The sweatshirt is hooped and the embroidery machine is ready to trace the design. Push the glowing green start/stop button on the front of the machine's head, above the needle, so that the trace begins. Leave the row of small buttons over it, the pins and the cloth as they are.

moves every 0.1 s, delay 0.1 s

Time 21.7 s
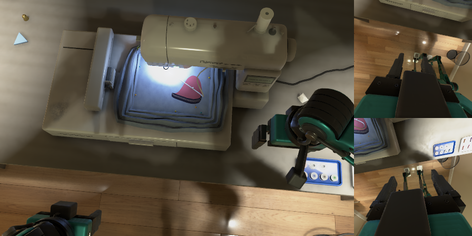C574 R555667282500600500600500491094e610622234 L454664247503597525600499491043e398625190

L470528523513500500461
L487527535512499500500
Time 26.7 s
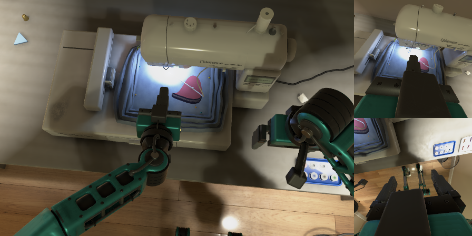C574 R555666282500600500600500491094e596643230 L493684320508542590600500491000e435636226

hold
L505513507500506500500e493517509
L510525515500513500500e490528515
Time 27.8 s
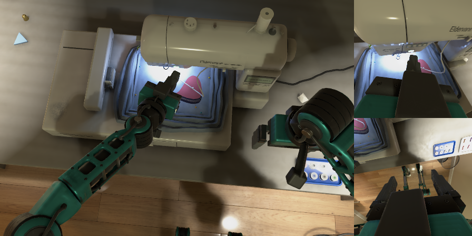C574 R555667282500600500600500491094e596643230 L501699338538543582591500458000e437651237

L501501505e500507503
L501500505e500507503
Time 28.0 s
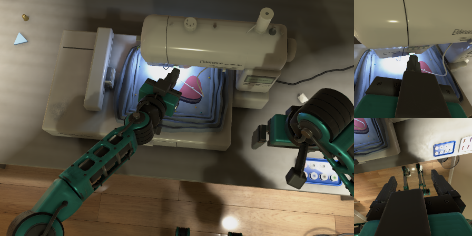C574 R555667282500600500600500491094e596643230 L501699339538542582591500458000e438653238

hold
hold
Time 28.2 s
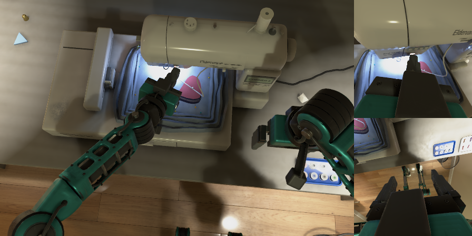C574 R555666282500600500600500491094e596643230 L501699339538543582591500458000e437654239

hold
hold
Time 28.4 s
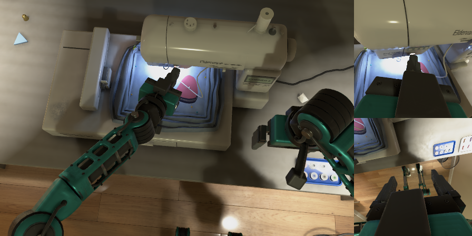C574 R555666282500600500600500491094e596643230 L501699339538543582591500458000e437655239

hold
L500500503
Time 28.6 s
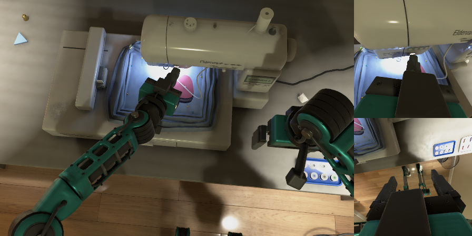C574 R555666282500600500600500491094e596643230 L501699339538543582591500458000e437655239

L500500493
L499498480500500500540
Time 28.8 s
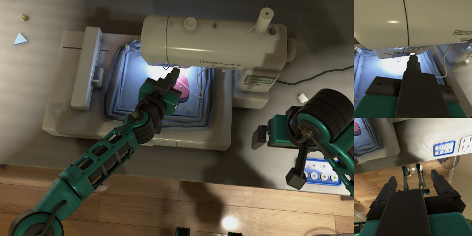C574 R555666282500600500600500491094e596643230 L501699339538543582591500458000e437655239

L497493465500500500540
L496486457500500500540
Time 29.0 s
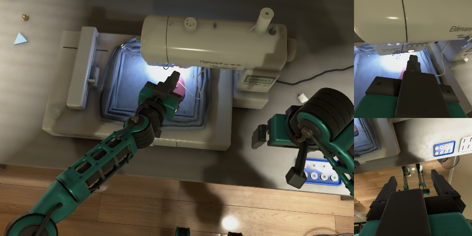C574 R555667282500600500600500491094e596643230 L501699335538543582591500458000e433655237

L496480455500500500540
L497475455500500500540
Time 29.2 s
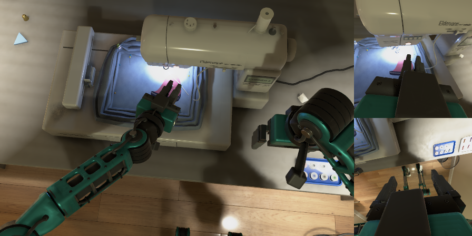C574 R555667282500600500600500491094e596643230 L500696326538542582591500458017e427654232

L497471457500500500540
L496470460500501500540
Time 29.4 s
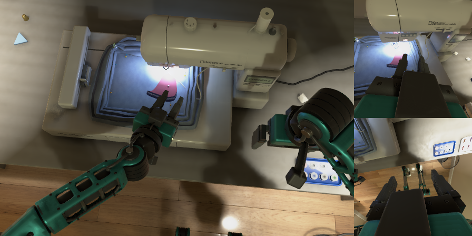C574 R555667282500600500600500491094e596643230 L499690316538542582591500458035e422651226

L497473467499501500540e486491477
L498479476499500500540
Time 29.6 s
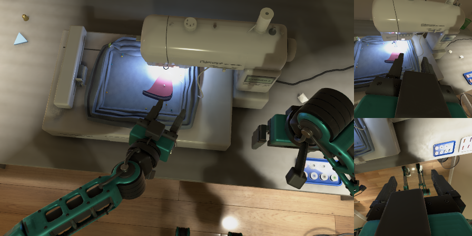C574 R555667282500600500600500491094e596643230 L498684307539542582590500457053e418648219

L499489487
hold
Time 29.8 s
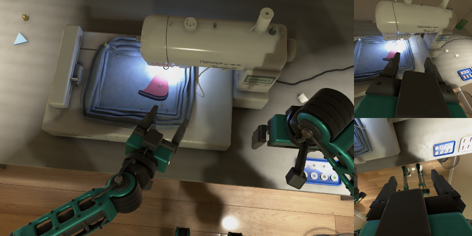C574 R555667282500600500600500491094e597643230 L498679301539542582590500457071e415647216

L500500500
hold
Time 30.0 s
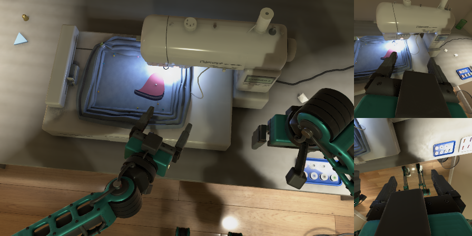C574 R555667282500600500600500491094e597643230 L497678300539542582591500457089e415647215

hold
hold
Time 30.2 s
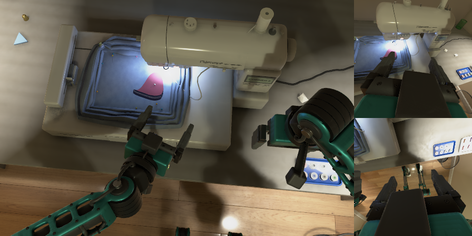C574 R555667282500600500600500491094e597643230 L497678300539542582590500457093e415647215

hold
hold
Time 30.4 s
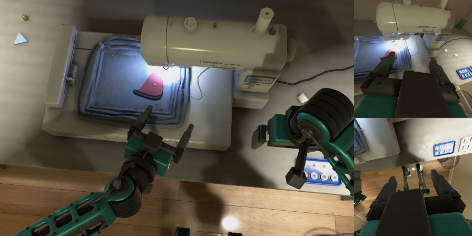C574 R555667282500600500600500491094e597643230 L497678300539542582590500457093e415647215

hold
hold
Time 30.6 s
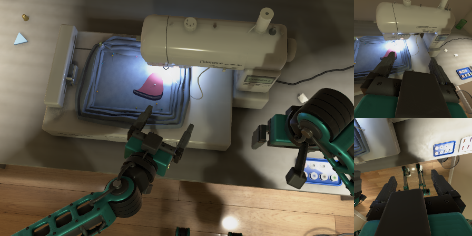C574 R555667282500600500600500491094e597643230 L497678300539542582590500457093e415647215

hold
hold
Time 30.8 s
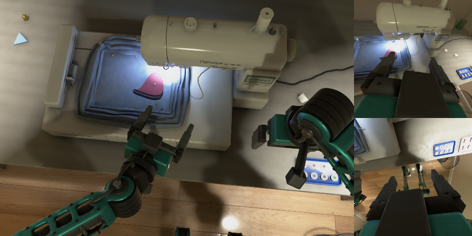C574 R555667282500600500600500491094e597643230 L497678300539542582590500457093e415647215

hold
hold
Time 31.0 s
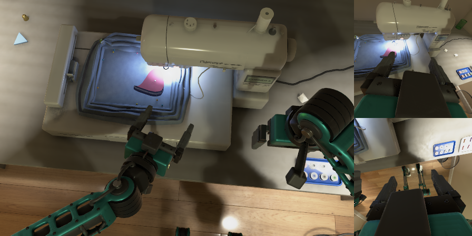C574 R555667282500600500600500491094e597643230 L497678300539542582590500457093e415647215

hold
hold
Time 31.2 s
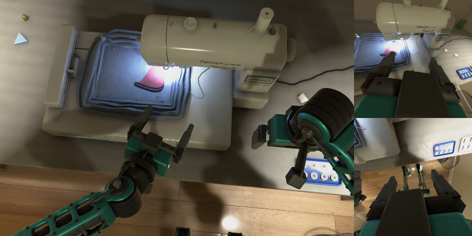C574 R555667282500600500600500491094e597643230 L497678300539542582590500457093e415647215

hold
hold
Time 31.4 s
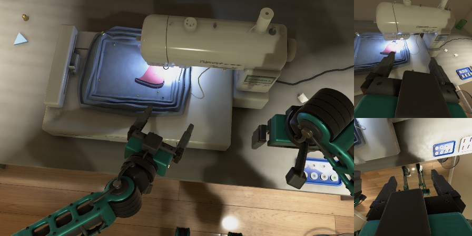C574 R555667282500600500600500491094e597643230 L497678300539542582590500457093e415647215

done
